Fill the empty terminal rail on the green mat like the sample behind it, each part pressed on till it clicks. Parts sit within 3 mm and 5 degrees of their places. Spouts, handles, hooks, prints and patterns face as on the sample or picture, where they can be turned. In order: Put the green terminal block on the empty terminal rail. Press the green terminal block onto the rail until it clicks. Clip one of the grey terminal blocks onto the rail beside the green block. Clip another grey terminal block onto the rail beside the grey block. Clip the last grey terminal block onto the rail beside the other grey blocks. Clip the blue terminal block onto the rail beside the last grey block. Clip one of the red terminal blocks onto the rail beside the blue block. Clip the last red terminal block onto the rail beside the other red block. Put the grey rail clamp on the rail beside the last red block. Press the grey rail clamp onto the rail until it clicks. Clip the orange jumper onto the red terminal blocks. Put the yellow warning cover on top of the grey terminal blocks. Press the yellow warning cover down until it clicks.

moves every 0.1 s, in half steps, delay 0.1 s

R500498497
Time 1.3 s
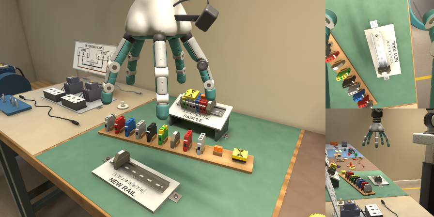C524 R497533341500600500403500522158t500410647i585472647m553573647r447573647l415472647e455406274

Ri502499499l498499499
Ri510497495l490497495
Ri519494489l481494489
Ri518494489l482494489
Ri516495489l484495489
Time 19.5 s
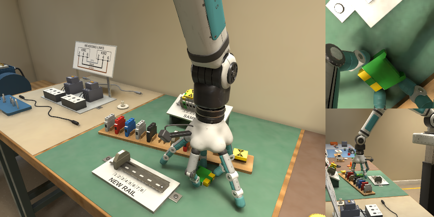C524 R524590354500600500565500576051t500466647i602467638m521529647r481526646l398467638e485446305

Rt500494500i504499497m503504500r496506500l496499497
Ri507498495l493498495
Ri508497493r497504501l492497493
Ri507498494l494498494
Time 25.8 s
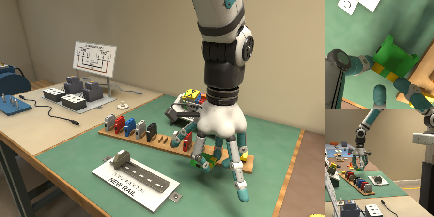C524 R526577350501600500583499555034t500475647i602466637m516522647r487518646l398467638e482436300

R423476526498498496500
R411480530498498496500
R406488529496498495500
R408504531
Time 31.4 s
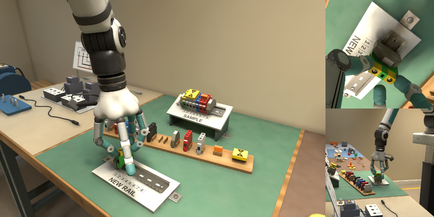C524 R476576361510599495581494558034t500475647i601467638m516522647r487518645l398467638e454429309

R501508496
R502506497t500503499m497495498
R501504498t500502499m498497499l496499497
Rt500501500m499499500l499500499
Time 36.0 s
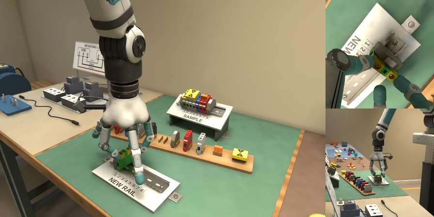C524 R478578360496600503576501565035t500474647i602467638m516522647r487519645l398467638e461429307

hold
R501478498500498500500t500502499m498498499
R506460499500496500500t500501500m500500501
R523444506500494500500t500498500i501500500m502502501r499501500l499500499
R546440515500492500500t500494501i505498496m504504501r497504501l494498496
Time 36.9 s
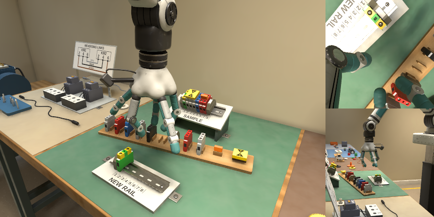C524 R495564367495600503570501572045t500469647i610464632m518525646r483524646l391464632e465426302

R604518536500492500500i502499498
R601524534500492500500
R589528530501490498500m500499500
R575528526501490498500l500500499
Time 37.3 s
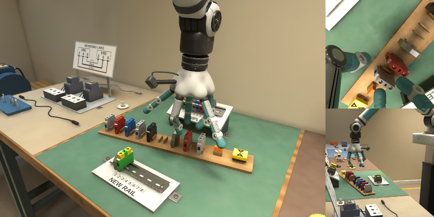C524 R520570375494600502564502577046t500469646i613463629m518526646r482525646l388463630e479443308

R553522518501494498500
R535514510501496498500l499500499
R517506504
Rl498499498
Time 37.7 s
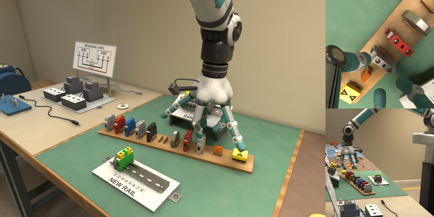C524 R528573378495600502561502579045t500469646i613463629m518525646r482525646l390464632e483451310

Rl496499496
hold
hold
hold
R497512500
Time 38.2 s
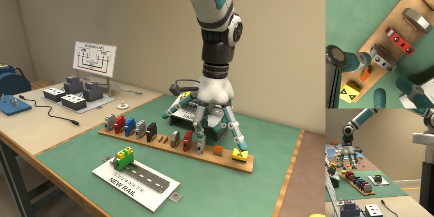C524 R528573378495600502561501579045t500469646i613463629m518525646r482525646l389464631e483451310

R497524500
R497528500
R498520499
hold
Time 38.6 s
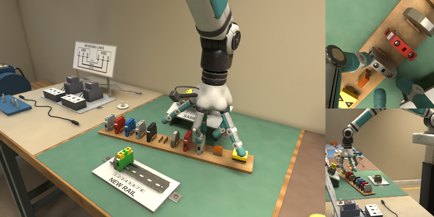C524 R528578379495600502561501579045t500469646i613463629m518525646r482525646l389464631e484454311

R500502497
Rt500501500m499499500r500499500l498499498
Rt500505500m497497500r502496500
Rm497497500
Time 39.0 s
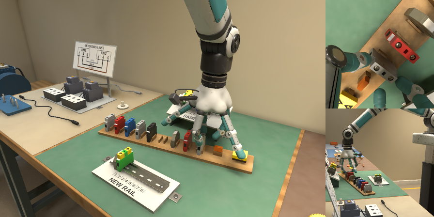C524 R528579379495600502561501579043t500470646i613463629m517524646r483524646l389464631e484455311

Rt500505500m497496500r503497500
Rt500502499i499500501m499498499r501499499
Ri496501504l501500501
R498496499t500503499i495502504m498497499r501498500l502501502
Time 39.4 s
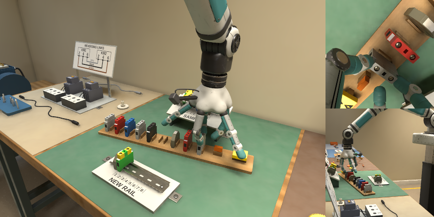C524 R528579379495600502561501579037t500473646i612463630m516522646r485521646l389464631e484455311

R498490499i497501503l503501502
R500480497500504500500i498501502r501499500
R496464495500506500500i496501503l502500501
R490450493500506500500i499501501l504501503
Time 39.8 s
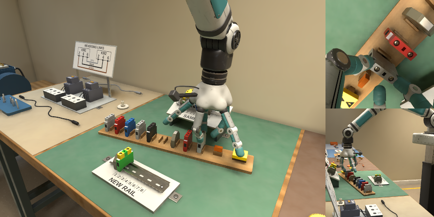C524 R528575378495600502563502578035t500474647i608465634m515523647r486519646l392465633e483452310

R472438488500508500500
R450438477500508500500i499500501
R427448468500508500500
R412464462500508500500i499500500
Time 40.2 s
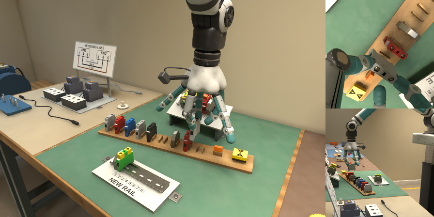C524 R518563374496600503567501574035t500474647i606465635m515523647r486519646l396466636e477438305

R403478457499508502500
R402490455499508502500
R402500455500508500500
R405508458500508500500
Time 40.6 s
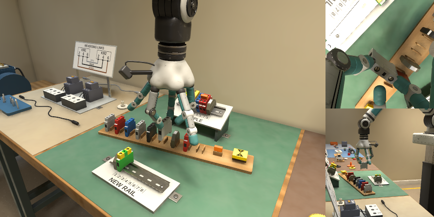C524 R500561366496600503571501570035t500474647i602467638m515523647r486519646l396466636e469428301

R419512463499508502500
R434514468500506503500
R454510478500506503500
R470508484
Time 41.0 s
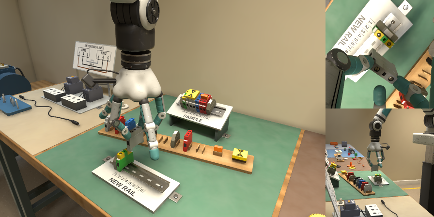C524 R482564359495600503575501566035t500474647i602467638m515523647r486519646l396466636e460421299

R486504492500502500500
hold
hold
Ri505498496m499496498
hold
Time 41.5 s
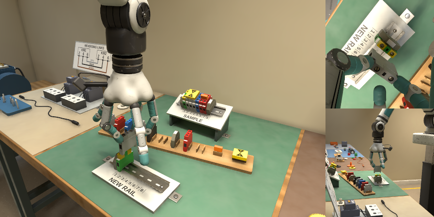C524 R480565358496600503576501565035t500474647i602467638m515523647r486519646l396466636e459421299

R500504497
R498510496503502500500
R498522496
R500532497
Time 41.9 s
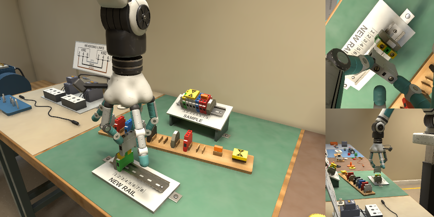C524 R480566358496600504577500564035t500474647i606465636m516522646r486519646l396466636e460422300

R500538500
R500536500
R498530499
R498522499
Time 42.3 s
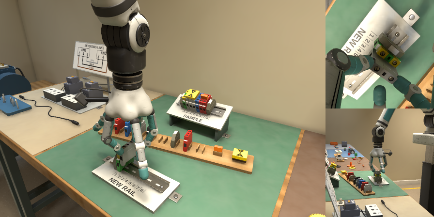C524 R480575358496600504577500564035t500474647i606465636m516522646r486519646l396466636e461427304

R498514499
R500510497
R501510498
R501512498
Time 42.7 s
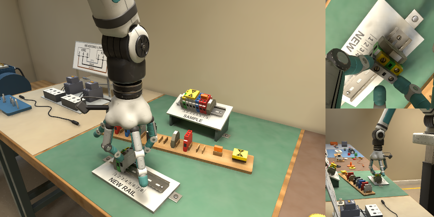C524 R480578358496600504577500564035t500474647i606465636m516522646r486519646l396466636e462429306

R501512498
R500516497
R500520497
R500524497
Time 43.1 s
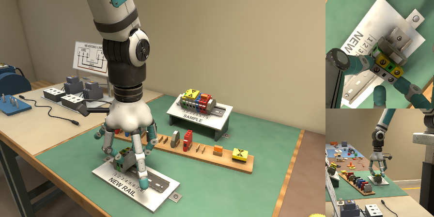C524 R480579359496600505577500564035t500474646i606465636m515522645r486519646l396466636e462430307

R501526496
R501526496
hold
hold
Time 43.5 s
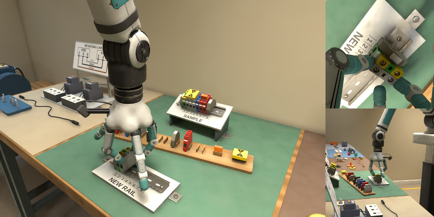C524 R480580359495600505576500564035t500473646i606465635m515522645r486519646l396466636e463430307

R500516497
R501506496
R501498496
R500492497
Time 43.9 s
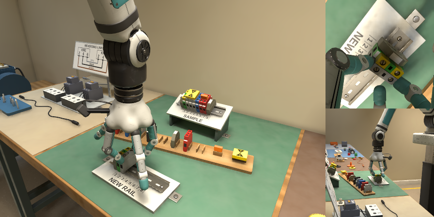C524 R480579359495600505577501564035t500473647i606465635m515522646r486519646l396466636e462430306

R500488497
R500488497
hold
hold
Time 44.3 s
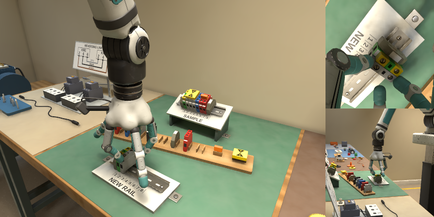C524 R480578358496600505577500564035t500473647i606465635m516522646r486519646l396466636e462429306

hold
R501482498500498500500t500502499m499498499
R500464500500496500500t500501500i501500500m500499500
R494450515500494500500t500498500i501500499m501502500r499501500l499500499
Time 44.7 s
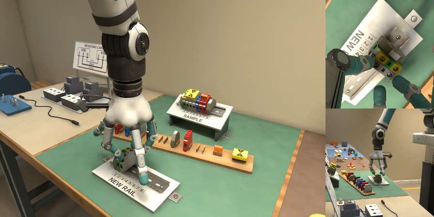C524 R480574359496600504576500565033t500475646i606465635m515521646r486519646l396466636e461426304

R486444534500492500500t500494501i504499497m503505501r497505501l495499496
R477452560500492500500t500492500i505498495m505508501r494508501l493498495
R468468580500492500500t500490500i505499495m507509501r493509501l494498495
R463486591499492502500t500490500i504499497m507509500r493510500l496499497
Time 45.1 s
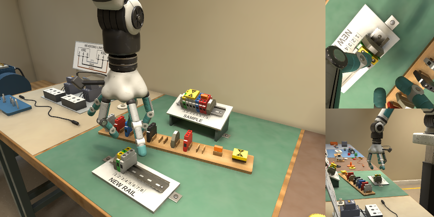C524 R476565368496600504572500569047t500468647i609464632m519526647r482525647l390464632e458424303

R463498594499492502500l498499498
R465508592500492500500t500496500m502503500
R465514592500492500500
R464520590502492501500l498499498
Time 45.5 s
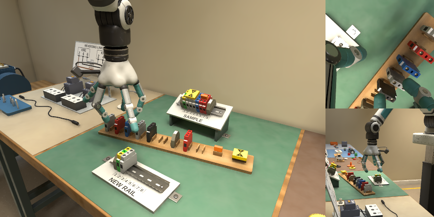C524 R467566392495600502567502574066t500459647i612463630m524533647r476533646l389464631e452436315

R465524588502492501500l497499497
R470524577502492501500
R476522562501492498500i500500499l499500499
R485516543501492498500l499500499
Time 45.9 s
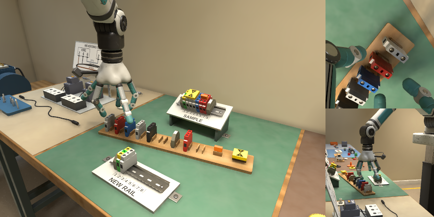C524 R460572409495600502563502578066t500459647i612464630m524534647r476533646l388464630e449451324

R489512529502494501500i501500499
R496506512
hold
R501496498
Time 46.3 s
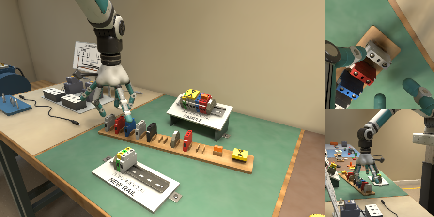C524 R458574413495600502561502579066t500459647i613463629m524534647r476533646l389464631e449456326

hold
R501500498
R501512498
R501524498
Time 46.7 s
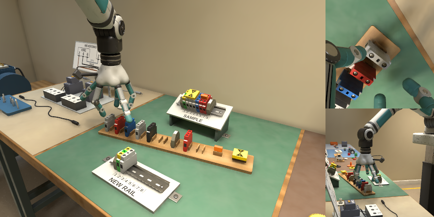C524 R458574413495600502561502579066t500459647i613463629m524534647r476533646l389464631e449457326

R501526498
R502520497
R501510496
hold
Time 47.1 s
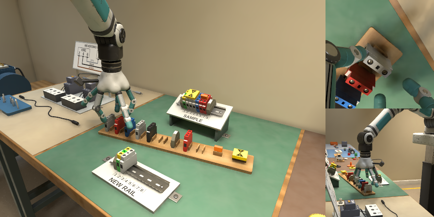C524 R458579413495600502561502579066t500459647i613463629m524534647r476533646l389464631e449460327

hold
Rt500502500m499498500r501499500
Rt500506500m497496500r503496500
Rt500509500m495493500r505493500
Rt500510500m494491500r506491500
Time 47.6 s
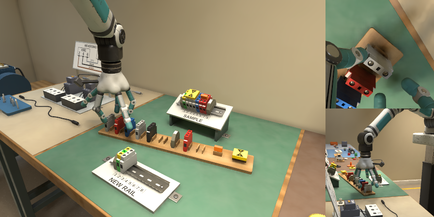C524 R458579413495600502561502579060t500463647i613463629m522531647r478531646l389464631e449460327

Rt500511500m493491500r506491500
Rt500506500m497496500r503496500
Rt500505500m497495500r503496500
Rt500503499i499500501m499498499r501499499l499500499
